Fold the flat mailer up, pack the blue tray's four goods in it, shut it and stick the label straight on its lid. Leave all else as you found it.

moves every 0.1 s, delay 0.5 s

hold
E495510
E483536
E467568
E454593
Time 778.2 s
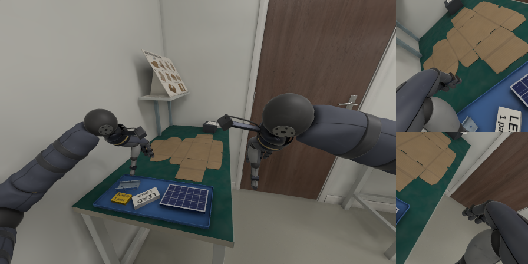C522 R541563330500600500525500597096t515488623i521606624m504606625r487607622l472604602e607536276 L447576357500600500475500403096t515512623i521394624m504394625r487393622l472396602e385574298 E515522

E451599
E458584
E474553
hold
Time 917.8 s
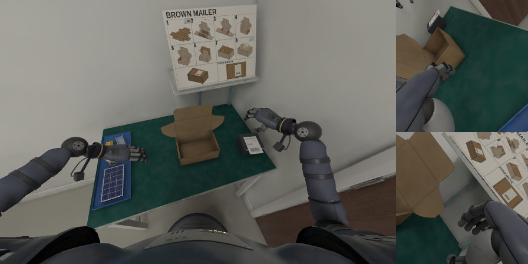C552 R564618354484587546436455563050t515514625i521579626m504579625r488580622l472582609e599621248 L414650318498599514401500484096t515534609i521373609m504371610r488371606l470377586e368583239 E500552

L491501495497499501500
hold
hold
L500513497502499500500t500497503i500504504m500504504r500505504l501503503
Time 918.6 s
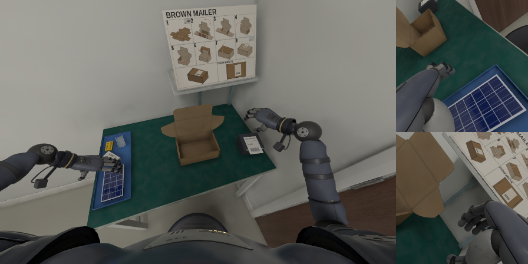C552 R564618354484587546436455563050t515514625i521579626m504579625r488580622l472582609e599621248 L389653303495599490404493474096t515535608i521373609m504371610r488371606l470377586e363567235 E500552

L500523497503499500500t500495502i500505503m500503502
L500520499t500502499i500501501m500502502
L500517500t500501500m499500500
L500510501501500500500t500498501i500501500m500501500
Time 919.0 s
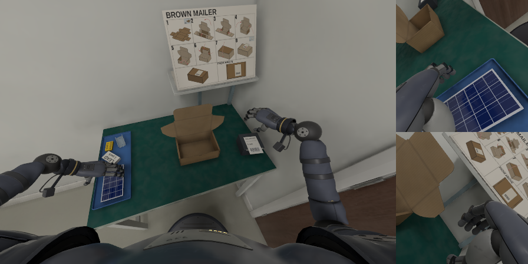C552 R564618354484587546436455563050t515514625i521579626m504579625r488580622l472582609e599621249 L389663301497600496405496470096t515530612i521375611m504373611r488376610l472383592e365573233 E500552

Lt500500499i501500500
Lt500501499i500499500m500501501
Lm500500501
hold
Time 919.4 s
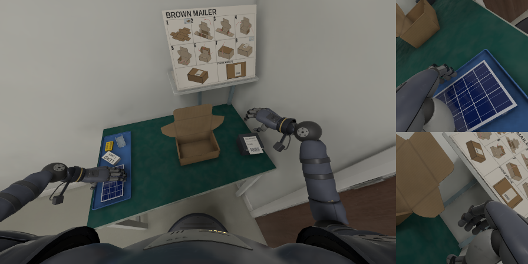C552 R564618354484587546436455563050t515514625i521579626m504579625r488580622l472582609e599621249 L389673300497600499405497469096t515528613i521379613m504376614r488376610l472383592e368581230 E500552

L500500500
Lt500497502i500506504m500505504r500505504l500506505
hold
Lt500497502i500506504m500505504r500505504l500505504
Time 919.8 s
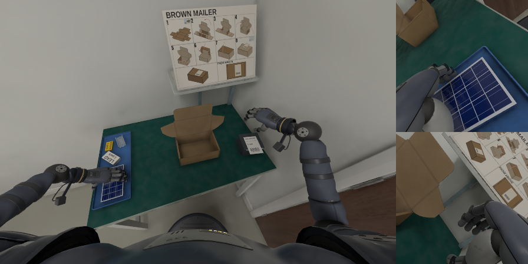C552 R564618354484587546436455563050t515514625i521579626m504579625r488580622l472582609e599621249 L389675300497600500405497469096t514528613i521378613m504377614r488376610l472383592e369584230 E500552

Lt500497501i500505503m500505503r500506504l500507505
Lt500497502i500504503m500505503r500506504l499508505
Lt500497502i500499499m500505503r500506504
Lt500496503i500498499m500505503r500506503l500503502
Lt500496503m500505503r500506503l500499500
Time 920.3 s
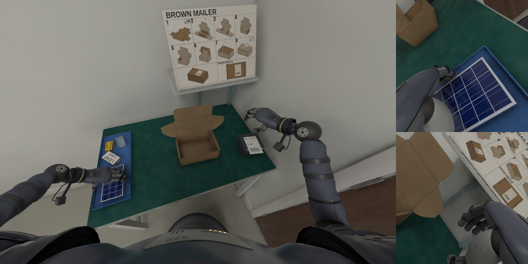C552 R564618354484587546436455563050t515514625i521579626m504579625r488580622l472582609e599621248 L389675300497600500405497469096t515527614i521382617m504381618r488380614l472390599e369584230 E500552

Lt500496503m500505503r500506503l500499500
Lt500496502m500505503r500505502l500503502
Lt500493504m500505502r500505501l500504502
Lm500505501r500505500
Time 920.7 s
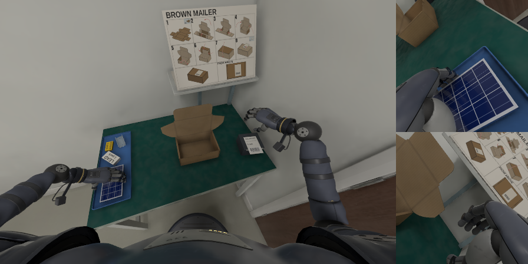C552 R564618354484587546436455563050t515514625i521579626m504579625r488580622l472582609e599621248 L389675300497600500405497469096t515523617i521384618m504386621r488387618l472399604e369584230 E500552

Lt500495503m500506501r500506500l500505502
Lt500494502m500504500r500506500l500505502
Lm500505500r500506500l500505502
Lt500498501m500505500r500501501l500506501
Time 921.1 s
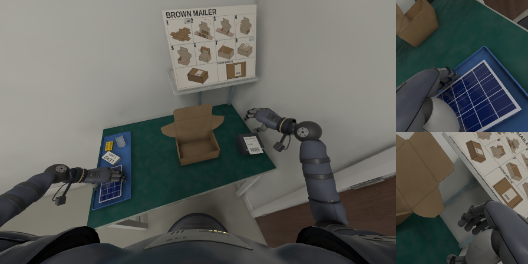C552 R564618354484587546436455563050t515514625i521579626m504579625r488580622l472582609e599621248 L389675300497600500405497469096t515518620i521383617m504392625r488393621l472400604e369584230 E500552

Lm500501500
Lt499486504i500506503m500502501r500497501l499487494
Lt499473505i500511504m500505501l499483493
Lt499465504i500515505m500509501r500499500
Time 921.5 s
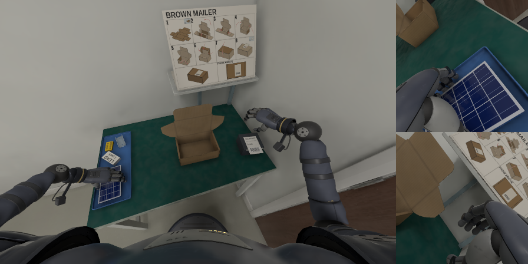C552 R564618354484587546436455563050t515514625i521579626m504579625r488580622l472582609e599621248 L389675300497600500405497469096t515513623i521383617m504397625r488398621l473409608e369584230 E500552

Lt500471503m500513500r500506501l499494497
Lm501517500r501509502
Lt499475502m501517501
Lr501509502
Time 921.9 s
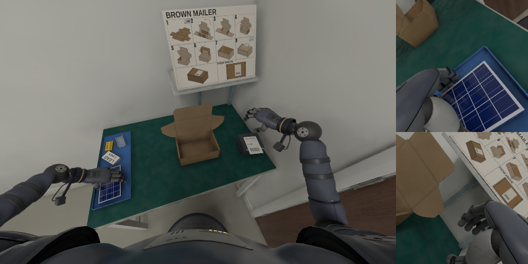C552 R564618354484587546436455563050t515514625i521579626m504579625r488580622l472582609e599621249 L389675300497600500405497469096t516510624i521386619m504397625r488397622l473408608e369584230 E500552

hold
L500499500
L500495500
L500490500t498475503
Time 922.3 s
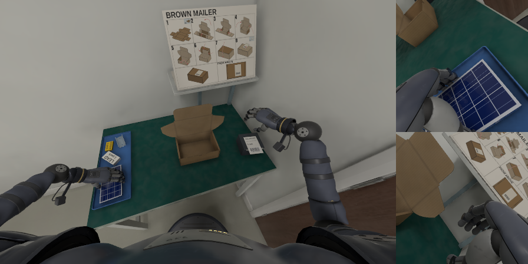C552 R564618354484587546436455563050t515514625i521579626m504579625r488580622l472582609e599621248 L389675300497600500405497469096t516505625i521392621m504395625r487395621l472398603e369584230 E500552

L500486500
L502482501499499500500
L504478503498499501500t496474503
L506476507498498501500
L510476509498496501500
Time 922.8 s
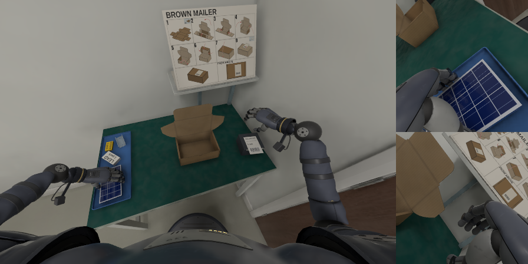C552 R564618354484587546436456563050t515514625i521579626m504579625r488580622l472582609e599621248 L389673300497600500405497469096t517505625i521393621m504395625r487395622l472398603e369583230 E500552

L516477511499493500500
L520479512499490500500
L523482513499488499500
L525485514500487499500
